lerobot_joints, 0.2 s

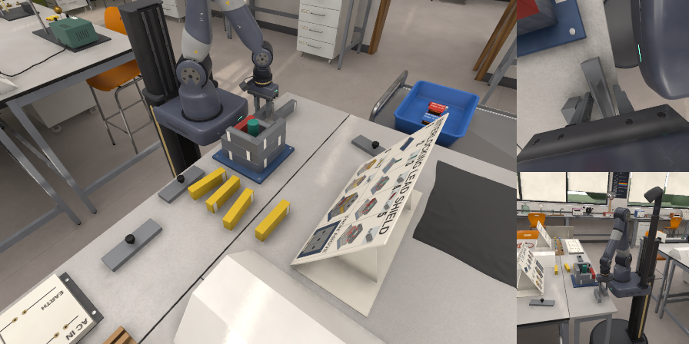R joints -35 20 130 -1 31 122, 256 137 29, -1 -1 -100, -100 -6 1, 40. Torso joints 559. Base. Camera 820 -595 644, -44 54 -72, 79 61 -3
{"j1.pos": -35.1, "j2.pos": 19.9, "j3.pos": 129.6, "j4.pos": -0.7, "j5.pos": 31.2, "j6.pos": 122.4, "grip.pos": 36, "t1.pos": 559.4, "forward.pos": 0.0, "left.pos": 0.0, "turn_left.pos": 0.0}

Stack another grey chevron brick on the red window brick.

{"j1.pos": -35.0, "j2.pos": 21.0, "j3.pos": 129.8, "j4.pos": -0.7, "j5.pos": 29.6, "j6.pos": 122.4, "grip.pos": 36, "t1.pos": 559.4, "forward.pos": 0.1, "left.pos": 0.0, "turn_left.pos": 0.0}
